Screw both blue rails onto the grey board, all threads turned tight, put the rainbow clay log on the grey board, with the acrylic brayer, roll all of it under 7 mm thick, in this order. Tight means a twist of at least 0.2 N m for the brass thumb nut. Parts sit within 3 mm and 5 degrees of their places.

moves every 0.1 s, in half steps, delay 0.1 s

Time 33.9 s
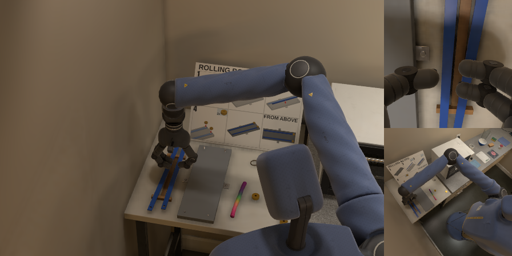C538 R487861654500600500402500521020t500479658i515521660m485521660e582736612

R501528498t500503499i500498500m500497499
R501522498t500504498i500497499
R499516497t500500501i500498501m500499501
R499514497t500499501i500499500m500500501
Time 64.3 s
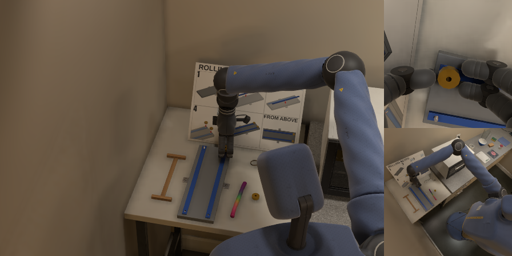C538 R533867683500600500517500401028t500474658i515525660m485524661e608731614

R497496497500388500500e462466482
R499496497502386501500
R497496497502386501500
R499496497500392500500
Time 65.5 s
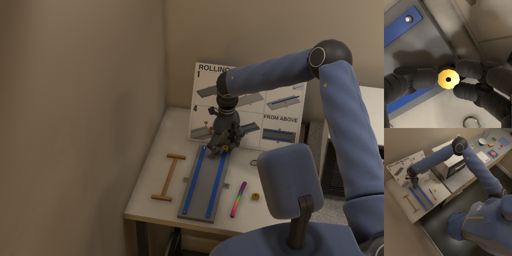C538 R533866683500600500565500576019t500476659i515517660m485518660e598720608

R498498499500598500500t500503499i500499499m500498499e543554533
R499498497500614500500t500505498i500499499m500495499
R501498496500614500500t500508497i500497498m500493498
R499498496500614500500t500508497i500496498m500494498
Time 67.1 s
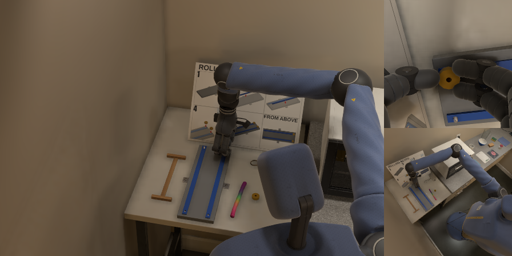C538 R534866683500600500451500413014t500479659i515514660m485517660e620753621

R499498497498602499500
R498498499500602500500
R498498499500602500500e500532506
R498498499500602500500
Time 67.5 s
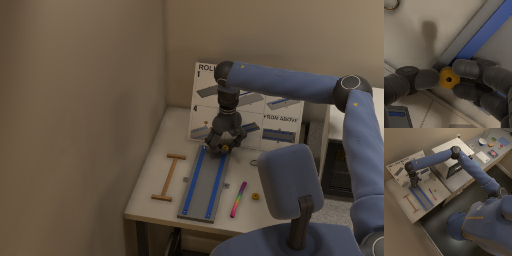C538 R534866683500600500403500478014t500479658i515514660m485517660e622761623

R498498499500604500500
R498498499500602500500e496528505
R500498500500600500500
R500498500500598500500e492518504
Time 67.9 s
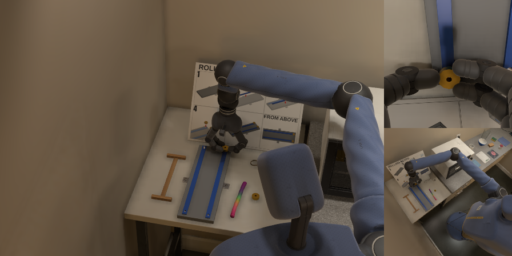C538 R533866683500600500413500550014t500479658i515514660m485517660e623766624

R500498500500598500500e489506502
R500498500500598500500e491502501
R500498500500598500500t500503499i500498499m500497499e496504501
R503498499500600500500t500499500i500501500m500501500e493504502
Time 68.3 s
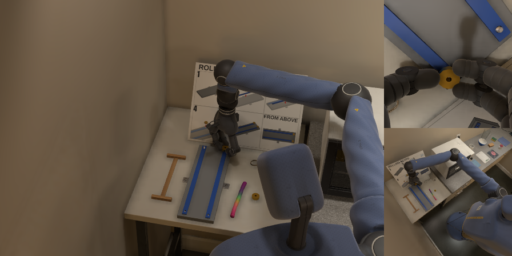C538 R533866683500600500467500594014t500479658i515514660m485517660e623767624

R503498499500588500500t500498500i500502500m500502500e493504502
R501498498500552500500t500497500i500503500m500503500
Rt500496500i500504500m500504500
Rt500495501i500509500m500506500
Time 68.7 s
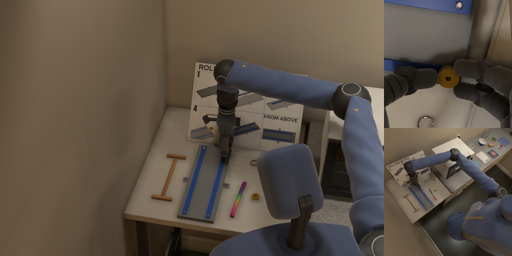C538 R533866683500600500517500599020t500476659i515517660m485519660e623767624

Rt500498500i500509500
hold
Rt500501499i500502500
R497496497t500501500i500499500
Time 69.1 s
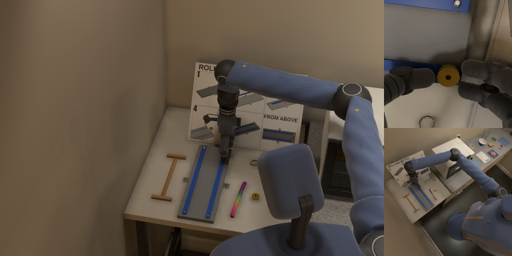C538 R534866683500600500516500599029t500473659i515525660m485524660e623767624

R497496497
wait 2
R496496499500458500500e491476497
R496494499500416500500
R497492497500398500500
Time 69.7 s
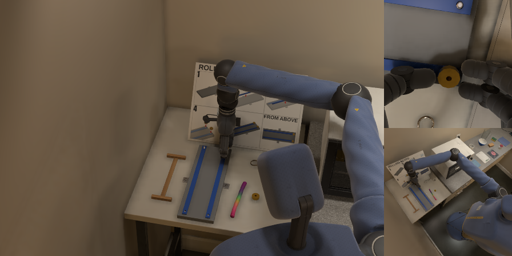C538 R533866683500600500496500600028t500474659i515525660m485524660e622762623

R499496497500398500500e489476496
R500498500500398500500
R500496500500398500500
R499498497500398500500e489474494
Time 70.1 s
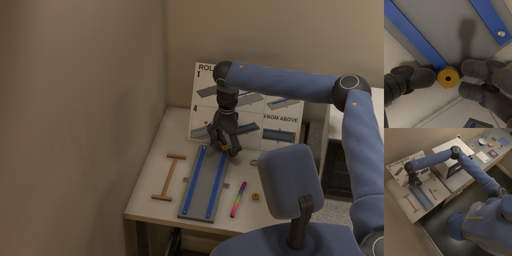C538 R533866683500600500437500577028t500474659i515525660m485524660e620758622

R499498497502398501500
R499496497500398500500
R499496497500396500500e481470493
R498496499500396500500
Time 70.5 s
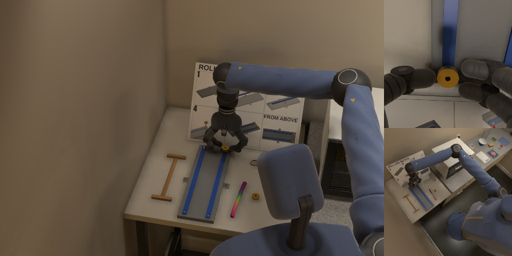C538 R533866683500600500400500504028t500474659i515525660m485524660e618749620

R498496499500394500500
R498496499502394501500e477468492
R499498497502394501500
R497496497500394500500
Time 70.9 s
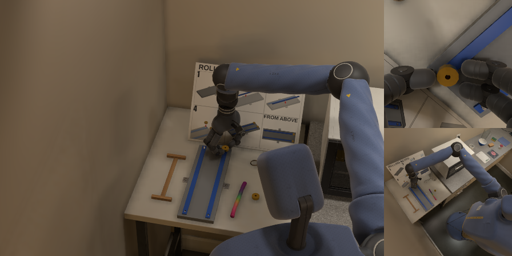C538 R533866683500600500426500433028t500474659i515525660m485524660e615741618

R497498497500394500500e470468489
R498496499502392501500
R499496497502390501500
R497496497501390498500e464466483
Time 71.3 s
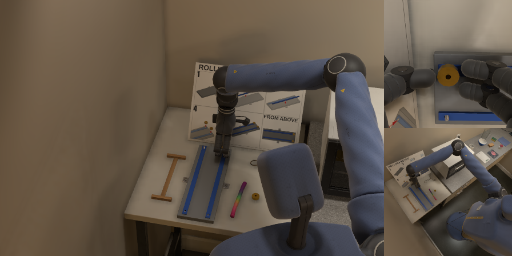C538 R533866683500600500485500401028t500474659i515525660m485524660e611735616

R497496497501388498500
R497496497500388500500
R499496497502386501500e463464480
R499498497502386501500
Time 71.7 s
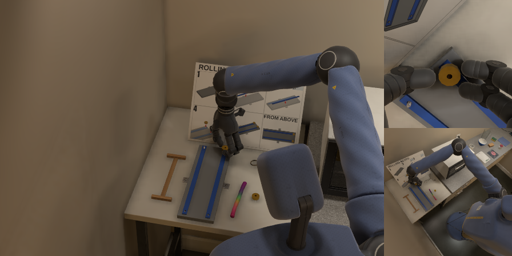C538 R533866683500600500569499428028t500474659i515525660m485524660e601724610

R499494497500392500500
R499496497500398500500e477490492
R499498497500402500500t500505500i500495500m500495500e493504502
R501500498500402500500e500512506
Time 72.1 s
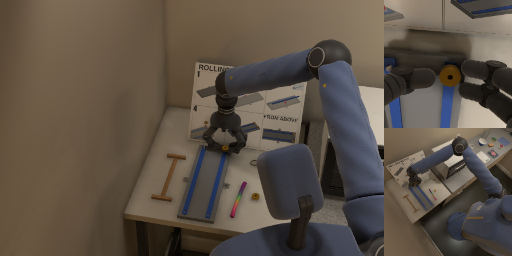C538 R533866683500600500600500498028t500474659i515524660m485524660e596719607

R499498497500402500500i500495500m500495500e499510504
R499496497500402500500t500503500i500495500m500495500e499508504
R499496497500402500500t500498500i500495500m500499500e499508504
R499496497500450500500i500495500m500501500e507518511
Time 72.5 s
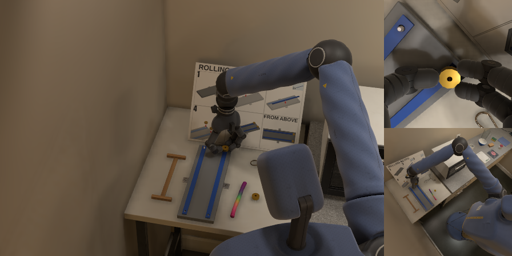C538 R533866683500600500577500564017t500478659i515518660m485518660e597719607

R499498497500532500500i500495500
R496500499500592500500t500502499i500499499m500498499e538550529
R499500497500614500500t500506498i500498498m500495498
R499498496500616500500t500508496i500497497m500493497
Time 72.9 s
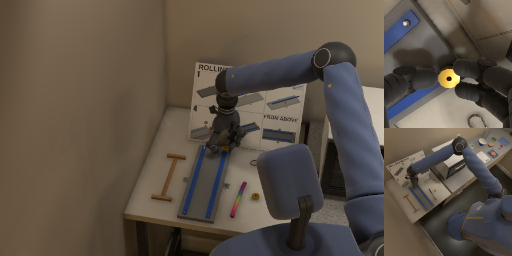C538 R533866683500600500591500542017t500477658i515515660m485520660e604726612

R499498496500614500500t500507497i500496498m500493497
R498498495500614500500
R498498495500614500500
R496498494498614499500
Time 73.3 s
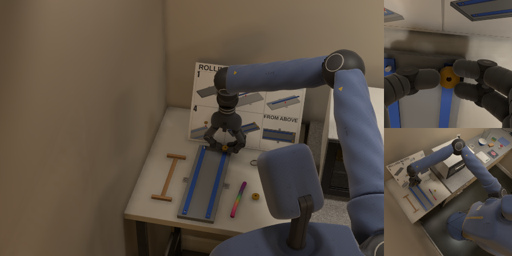C538 R533866684500600500596500471015t500479658i515515659m485519660e610733615

R496498494498612499500
R496498494500610500500
R496498494500608500500e512544515
R496498494500608500500
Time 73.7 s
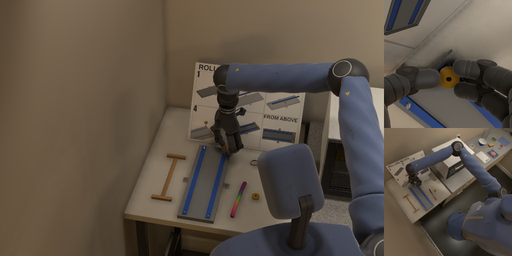C538 R534866684500600500546500411015t500479658i515515660m485518660e616742618

R495498496500608500500
R493500495500608500500
R493498495500604500500e503540510
R492498497500604500500e499536508
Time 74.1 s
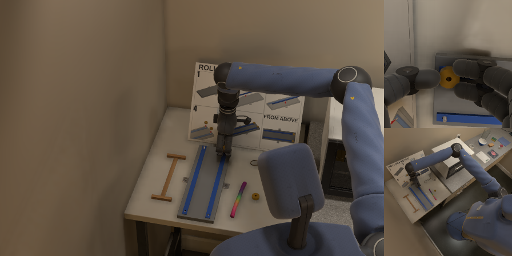C538 R534866683500600500462500408015t500479658i515515659m485518660e620752621

R494498498500604500500e499536508
R494500498500604500500
R494500498500604500500
R494500500500606500500
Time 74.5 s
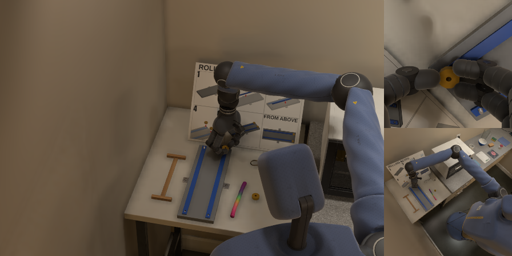C538 R534866683500600500414500449015t500479658i515515660m485518660e621757622

R496500501500604500500e498532506
R496500501500604500500
R496500501500604500500
R498498499500602500500e492526505
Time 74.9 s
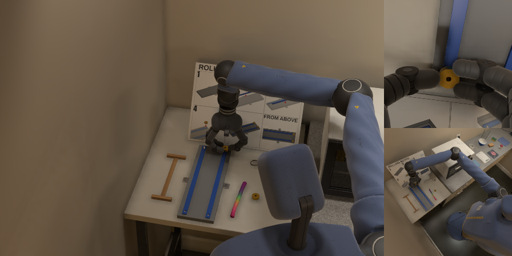C538 R533866683500600500405500530015t500479658i515514659m485518660e623765624

R498500499500600500500e492516504
R498500499500600500500e490510503
R498500499500600500500e493508502
R500500500500600500500t500503499i500498499m500497499e489504502
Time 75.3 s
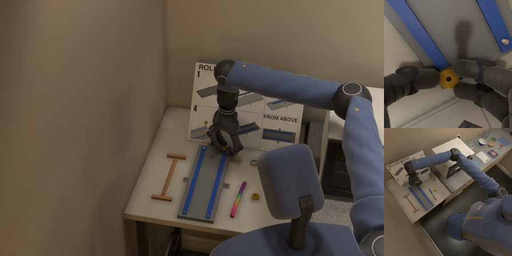C538 R533866683500600500441500581015t500479658i515514659m485518660e623766624

R500500500500600500500t500499500i500501500m500499500e491502501
R501500498500582500500t500498500i500502500m500502500e494494500
R501498498500512500500t500497500i500503500m500503500e492480497
R501498498500440500500t500496500i500505500m500505500
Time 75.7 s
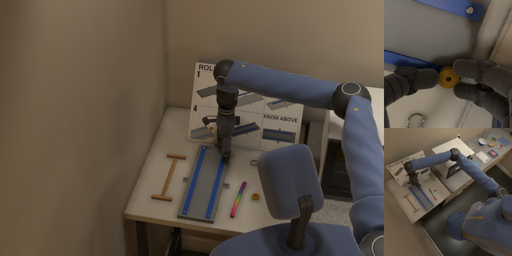C538 R533866683500600500506500600018t500477658i515516659m485519660e622764623

R499498497500404500500t500496500i500509500m500505500e486476497
R499496497500398500500t500498500
R497496497500398500500i500505501
R498496499500396500500e487474495
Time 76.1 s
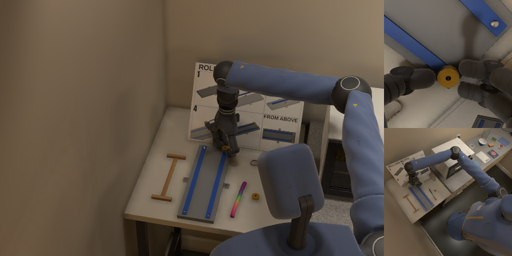C538 R533866683500600500443500582028t500473658i515524659m485524660e621758622

R498496499500398500500
R498496499500398500500e483470494
R499496497500398500500
R499496497500396500500
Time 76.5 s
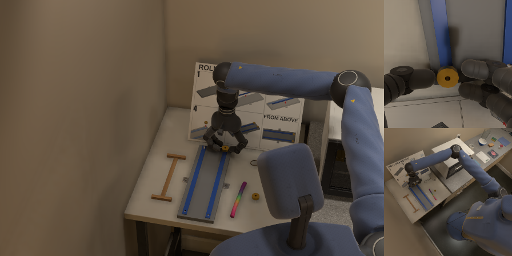C538 R533866683500600500405500530029t500473658i515525660m485524660e619753621

R498496499502394501500e484470492
R496498499502394501500
R499496497500394500500
R499498497500394500500e474466490
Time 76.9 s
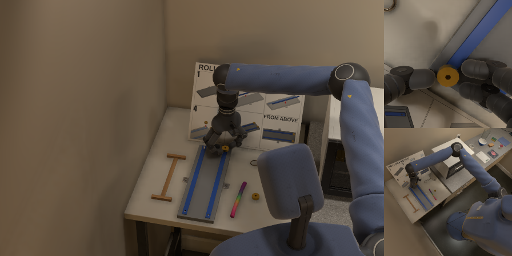C538 R533866683500600500415500447029t500473658i515525660m485524660e616744619

R498496499500394500500
R497496497502394501500
R497496497502392501500
R499496497500390500500e466464483
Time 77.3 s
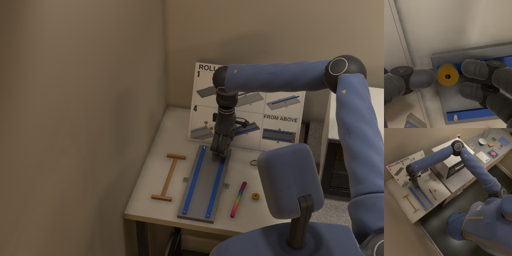C538 R533866683500600500477500403029t500473658i515525660m485524660e611735616

R496496499501390498500
R496496499502390501500
R497496497502388501500
R501496498500386500500e460466481
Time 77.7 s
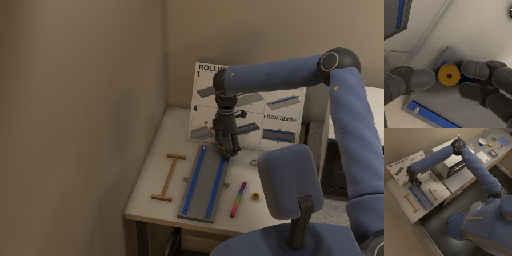C538 R533866683500600500554500416029t500473658i515525660m485524660e604726612

R499498497500386500500
R497496497500392500500
R499498497502398501500t500502501i500499500m500499500e477490492
R499496497502402501500t500506501i500495500m500495500e496502501
